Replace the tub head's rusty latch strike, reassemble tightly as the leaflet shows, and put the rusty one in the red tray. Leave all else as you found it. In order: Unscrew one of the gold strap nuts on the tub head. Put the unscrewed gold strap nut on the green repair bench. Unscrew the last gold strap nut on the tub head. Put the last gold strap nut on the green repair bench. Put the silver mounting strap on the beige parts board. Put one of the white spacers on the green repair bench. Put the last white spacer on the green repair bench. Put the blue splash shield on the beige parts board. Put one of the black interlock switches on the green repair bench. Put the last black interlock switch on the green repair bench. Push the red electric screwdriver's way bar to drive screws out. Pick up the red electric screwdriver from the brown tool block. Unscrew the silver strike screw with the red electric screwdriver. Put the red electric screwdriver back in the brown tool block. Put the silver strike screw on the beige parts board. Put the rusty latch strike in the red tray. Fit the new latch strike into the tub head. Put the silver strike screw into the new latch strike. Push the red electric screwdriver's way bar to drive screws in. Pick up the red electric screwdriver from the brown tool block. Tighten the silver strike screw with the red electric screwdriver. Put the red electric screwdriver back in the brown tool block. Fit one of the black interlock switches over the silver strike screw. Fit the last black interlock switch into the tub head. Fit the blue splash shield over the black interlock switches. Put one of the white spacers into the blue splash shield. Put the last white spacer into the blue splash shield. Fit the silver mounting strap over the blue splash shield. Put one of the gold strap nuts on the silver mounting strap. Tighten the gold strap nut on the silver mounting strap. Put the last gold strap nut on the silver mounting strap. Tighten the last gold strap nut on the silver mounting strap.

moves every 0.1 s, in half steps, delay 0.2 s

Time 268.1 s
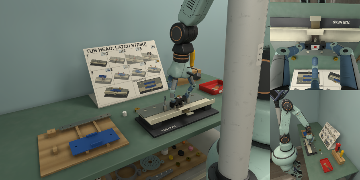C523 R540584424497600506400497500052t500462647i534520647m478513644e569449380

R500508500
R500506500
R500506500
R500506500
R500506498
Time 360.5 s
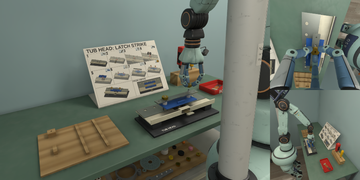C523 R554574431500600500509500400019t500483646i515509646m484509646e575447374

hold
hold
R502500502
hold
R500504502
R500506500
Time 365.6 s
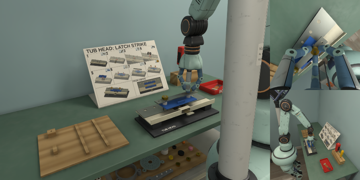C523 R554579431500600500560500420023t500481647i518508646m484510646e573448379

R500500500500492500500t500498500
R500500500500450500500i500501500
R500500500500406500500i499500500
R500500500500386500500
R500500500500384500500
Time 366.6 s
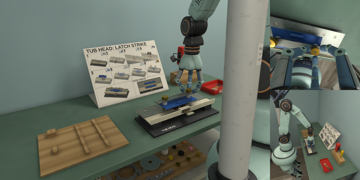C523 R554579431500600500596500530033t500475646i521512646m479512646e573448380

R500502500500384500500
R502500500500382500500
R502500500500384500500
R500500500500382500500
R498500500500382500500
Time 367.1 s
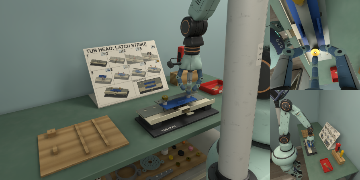C523 R554580431500600500517500599033t500475646i521512646m479512646e573448380

R500500500500384500500
R500500500500382498500
R500500500500382498500
R500500500500382500500
R500500500500384500500
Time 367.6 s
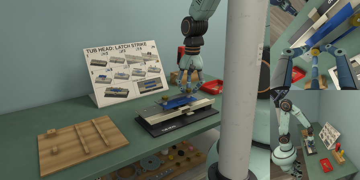C523 R554580431500600500420500560033t500475646i521512646m479512646e573448380

R500500500500382500500
R500500500500384500500
R500500500502384500500
R500500500502382500500
R500500500500382498500t500504500i496498500m503498500
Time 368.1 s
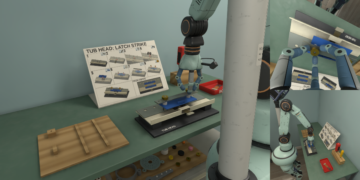C523 R554579431500600500411499455033t500475646i521512646m479512646e573448380

R500500500500384498500
R500502500500392500500t500504500i496498500m503498500
R500500500500432500500t500504500i496498500m504498500
R500500500500476500500t500504500i496498500m504498500
Rt500499500i496497500
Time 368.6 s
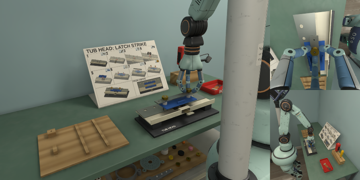C523 R554580431500600499498499400026t500479646i518510647m482511646e573448380

R500500500500500500500t500501500i499499500m501500500
Rt500506497i493496496m506496497
R500500500500508500500t500512495i487493492m512493493
R500500500500550500500t500514493i483490490m516491491
R498500500500594500500i484491491
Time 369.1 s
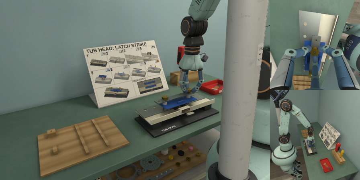C523 R554580431500600499509499400021t500481647i515509647m484509646e573448380

R498500500500614500500
R500500500500616500500t500512495i483493491m514490492
R500500500500616500500
R500500500500618500500
R500500500500618500500
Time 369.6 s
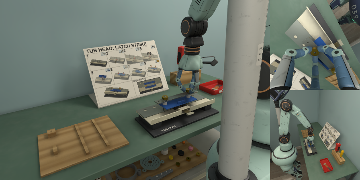C523 R554580431500600500420500440019t500482646i515508646m485509646e573448380

R500500500500616500500
R500500500500618500500
R500500500500616500500
R500500500500618500500
R502500500500618502500
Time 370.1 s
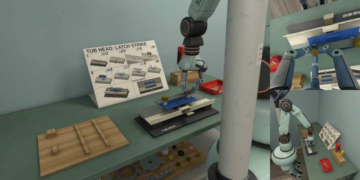C523 R554580431501600500406500534019t500482646i515508646m485509646e573448380

R502500500500618502500
R500500500500616500500
R500500500498618500500i483493491m514489491
R502500500500616502500
R502500500500618502500
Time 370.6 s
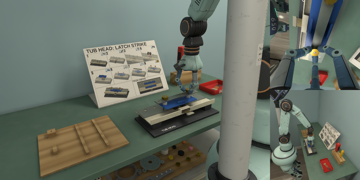C523 R554580431501600500489500599019t500482646i515508646m485510646e573448380

R500500498500618500500
R500500498500618500500
R500500498500616500500
R500500498500616502500
R500500498500618502500
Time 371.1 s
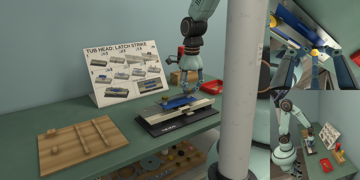C523 R554580431500600500584500555019t500482646i515508646m485509646e573448380

R500500498500618500500
R500500498498616500500t500509496i487495494m511491494
R498500498500618500500t500503499i495498498m504497498
R498500498500610500500t500499500i501501500m499501500
R498500498500568500500t500497500i503502500m497502500
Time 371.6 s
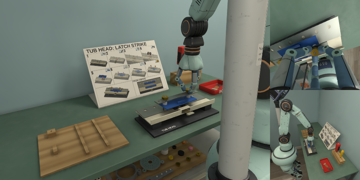C523 R554580431500600500580500440020t500482646i515509646m485509646e573448380

R500500500500524500500t500496500i503503500m496502500
hold
Ri502502500
R500500500500492500500t500498500i502501500m498500500
R498500500500452500500m498500500
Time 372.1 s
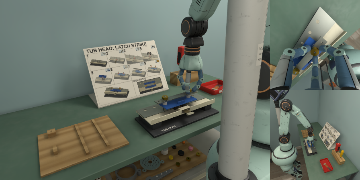C523 R554580431500600500559500419029t500477647i519511647m481512646e573448380

R500500500500408500500
R500500500500386500500
R500500500500382500500
R500500500500382500500
R500500500500382500500
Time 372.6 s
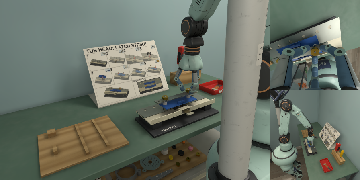C523 R554580431500600500597500474032t500476647i521512647m479512646e573448380

R500500500500382500500
R500500500502384500500
R500500500502382500500
R500500500500382498500
R500502500500382498500
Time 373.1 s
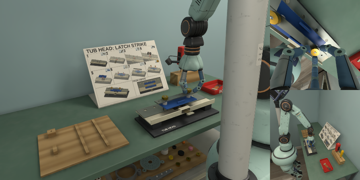C523 R554580431500600500566500575032t500476647i521512647m479512646e573448380

R500502500500384500500
R500500500500382500500
R500500500500384500500
R500500500500384500500
R500500500500382498500
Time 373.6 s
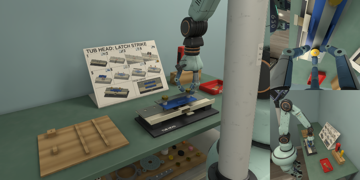C523 R554580431500600500462500593032t500476647i521512647m479512646e573448380

R500500500500384498500
R500500500500384500500
R500500500500384500500
R500500500502382500500
R500500500502382500500
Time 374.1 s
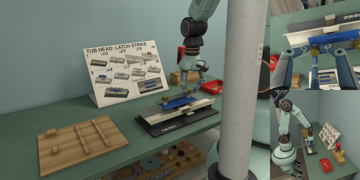C523 R554580431500600500400500508032t500476647i521512647m479512646e573448380

R500500500500384498500
R500500500500382498500
R500500500500382500500t500505500i496497500m503498501
R500500500500384500500
R500500500500390500500t500505500i496498500m504498500
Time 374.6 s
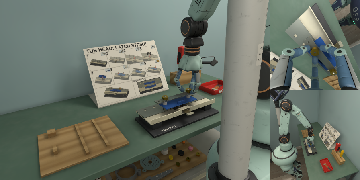C523 R554580431500600500448500415032t500476647i521512647m479512646e573448380

R500500500500432500500t500505500i495498500m505498500
R500500500500476500500t500500499i495498500m505497500
Ri499500500m505498500
Rt500505498i496497497m505498497
R500502500500508500500t500511496i490493494m510495494
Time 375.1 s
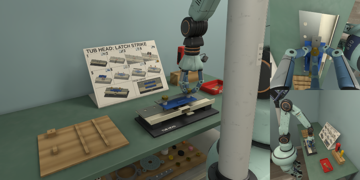C523 R554580431500600500509500400022t500480647i516510648m483509648e573448380

R500502500500550500500t500512496i487493493m511494493
R500500500500594500500i488493494
R500498500500612500500i487494493m511492494
R500500500500618500500t500511495i485493492m512491493
R500500500500618500500t500513494i483492491m514489491
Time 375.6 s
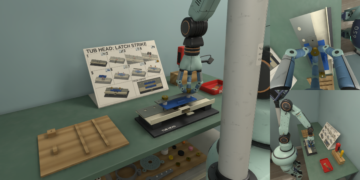C523 R554580431500600500453500412020t500482646i516508646m485510646e573448380

R500498500500618500500
R498500500500618500500i483492491
R498500500500618500500
R500498500498618502500
R500500500500616502500
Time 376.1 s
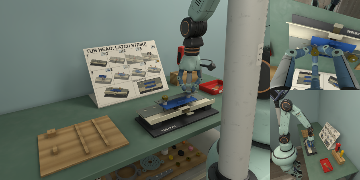C523 R554580431501600500400501492019t500482646i515508646m485509646e573448380

R500500500500618500500
R500498500500618500500i483493491m514489491
R500500500500618502500
R500500500500618502500
R500498500500620502500
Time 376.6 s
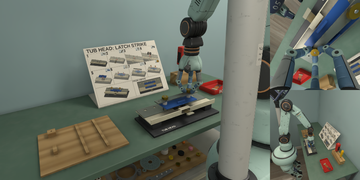C523 R554580431501600500447500585019t500482646i515508646m485509646e573448381

R500498500500616500500
R500500500500616500500
R500500500500618502500
R500498498500618502500
R500500498500618500500
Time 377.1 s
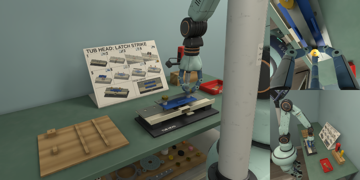C523 R554580431500600500552500585019t500482646i515508646m485509646e573448381

R500500498500618500500
R500498498500618500500
R500500498500618500500i482493491m514488491
R500500498500616500500t500510496i486495494m511491494
R500498498500618502500t500503499i495498498m504497498
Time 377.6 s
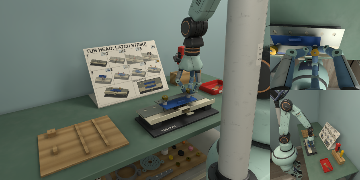C523 R554580431500600500600500491019t500482646i515508646m485509646e573448380

R500500498500610502500t500499500i501500500m499501500
R500500498498566500500t500497500i503501500m497502500
R498500500498524500500t500495500i504503500m496502500
R498500500500504500500
R500500500
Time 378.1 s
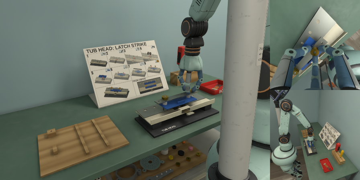C523 R554580431500600500559500419024t500479647i518509647m483510646e573448380

R500500500500492500500m498501500
R500500500500450500500i501501500
R500500500500406498500
R500500500502386498500
R500500500500382500500
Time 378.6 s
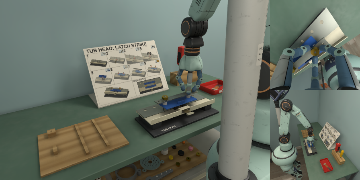C523 R554580431500600500577500436031t500476647i520512647m480512646e573448380

R500500500500384500500
R500500502500382500500
R500500500500382500500
R502500500500382500500
R502500500502382500500
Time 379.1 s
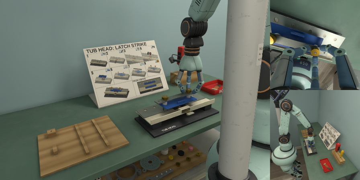C523 R554580431500600500592500540032t500476647i521512647m479512646e573448380

R500500500502384500500
R500500500500382500500
R500500500500382498500
R500500500500382498500
R500500500500382500500
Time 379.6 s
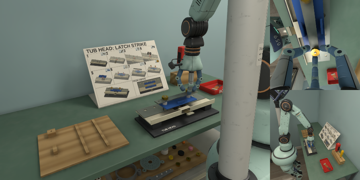C523 R554580431500600500495500600032t500476647i521512647m479512646e573448380

R500500500500384500500
R500500500500384500500
R500500500500382500500
R500500500500382500500
R500500500502384498500
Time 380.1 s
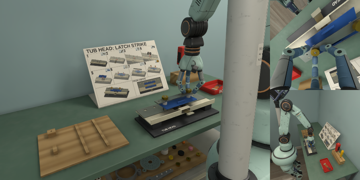C523 R554580431500600499413500550032t500476647i521512647m479512646e573448381

R500500500502382498500
R500500500500382500500
R500500500500384500500
R500500500500382498500
R500500500500384498500t500505500i495497500m504498500
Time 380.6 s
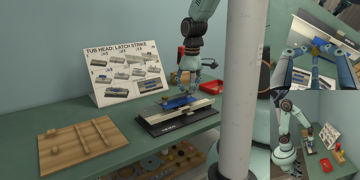C523 R554580431500600500417500445032t500476647i521512647m479512646e573448381

R500500500500384500500
R500500500500390500500t500505500m504497500
R500500500500430500500t500506500i495497500m504497500
R500500500500476500500t500501500i495497500m504497500
Rt500503499i498499499m501499499
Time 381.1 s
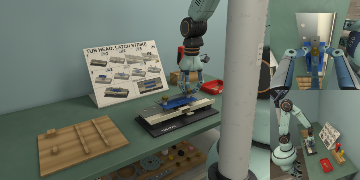C523 R554580431501600500505500400023t500480647i517510647m483510647e573448381

Rt500507496i492495495m508496496
R498500500500508500500t500513494i487492492m514493493
R500500500500550500500t500515493i484490490m517491491
R500500500500594500500
R500498500500612500500
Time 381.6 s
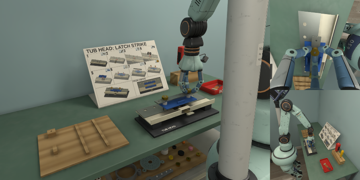C523 R554580431501600500502500400020t500482647i515508647m485509646e573448381

R500498500502616502500i483493491m514489491
R500498500502618500500i482494491
R498498500500616500500
R498500500500616502500
R500498500500618502500
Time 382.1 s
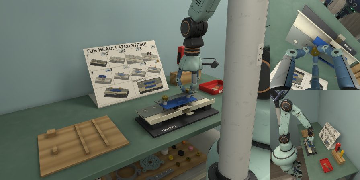C523 R554580431501600500414501449019t500482647i515507646m485510646e573448380

R500498500500618500500
R500498500498618500500
R500498500500618502500
R500498500500618500500i482494491m514488491
R500498500500618500500
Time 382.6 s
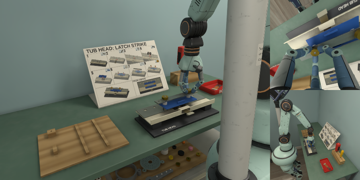C523 R554580431501600500416501554019t500483647i515507646m485510646e573448381

R500498500500618502500
R500498500500616502500
R500498500500618500500
R502498500500618500500
R502498500500618502500
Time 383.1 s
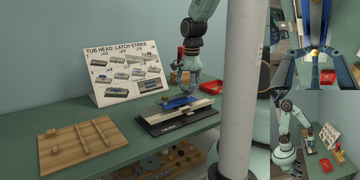C523 R554580431500600500511500599019t500483647i515508646m485510646e573448381

R502498500500618502500t500513494i482495491m514487491
R500498498500618500500
R500498498500618500500
R500498498500618500500
R500498498498618500500
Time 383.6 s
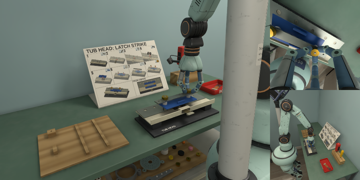C523 R554581431500600500594500535019t500483647i515509646m484509646e573448381

R500498498500616502500t500510496i487495494m511491494
R500498498500618500500t500503499i495498498m504497498
R500498498500610500500t500499500i501500500m499501500
R498498498500570500500t500497500i503502500m497502500
Rt500495500i504503500m496502500
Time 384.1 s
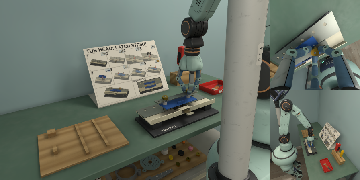C523 R554580431500600500574500433021t500481647i515509647m484509647e573448381

R500500498500504500500t500494499i505504499m495503500
Rt500496499m497502500
Ri502501500
hold
R500500500500480500500
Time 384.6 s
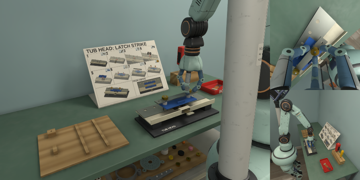C523 R554580431500600501558501419033t500475646i521513646m479512647e573448380

R500500500500436500500
R500500500500400500500
R500500500500384498500
R500500500500382498500
R500500500500382500500
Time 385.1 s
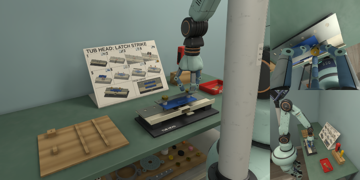C523 R554580431500600500592500460034t500475646i521512647m479512647e573448380

R500500500500382500500
R500500500500382498500
R500500500500382498500
R500500502500382500500
R500500500500384500500
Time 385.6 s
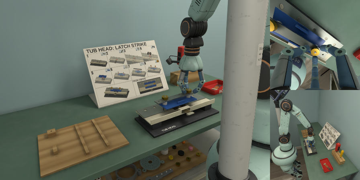C523 R554580431501600500577499564034t500475646i521512647m479512647e573448380

R500500500500384500500
R500500500500382500500
R500500500500382500500
R500500500500384498500
R500500500500384498500
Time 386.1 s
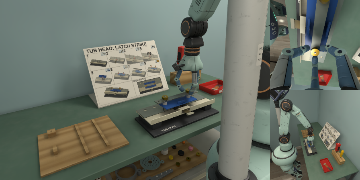C523 R554580431500600500477500597034t500475646i521512647m479512647e573448380

R500500500500382500500
R500500500500382500500
R500500500500384500500
R500500500500382500500
R500500500502384500500
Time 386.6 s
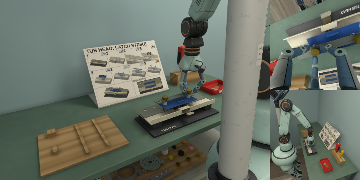C523 R554580431500600500403500523034t500475646i521512647m479512647e573448380

R500500500502384500500
R500500500500382498500
R500500500500382498500
R500500500500384500500t500504500i496497500m504498500
R500500500500384500500
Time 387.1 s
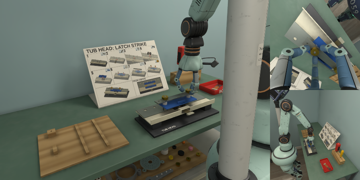C523 R554580431500600500436500423034t500475646i521512647m479512647e573448380

R500500500500402500500i496497500m504498500
R500500500500446500500t500504501i495498500m504497500
Rt500504500i495498500m504497500
Rt500505500i495498500m504497500
Rt500507497i490494495m510495495
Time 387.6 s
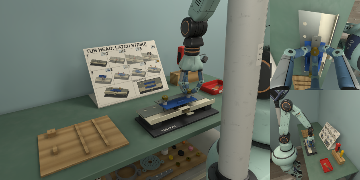C523 R554580431500600499509499400023t500480647i516509647m483510647e573448381

R500500500500516500500t500517491i478487485m522488486
R500500500500558500500t500526484i468481474m532482475
R500500500502592500500t500526484i468482474m532482475
R500498500500604500500m531483476
R500498500500606500500t500524485i469481474
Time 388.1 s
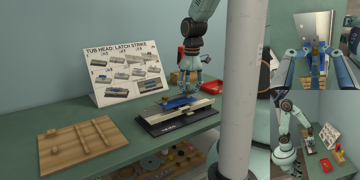C523 R554580431500600500481500402018t500483646i514509646m485508646e573448381

R500498500500606500500m531484476
R500498498500608500500
R500498500500608500500
R500498500500606500500
R500498498500606500500
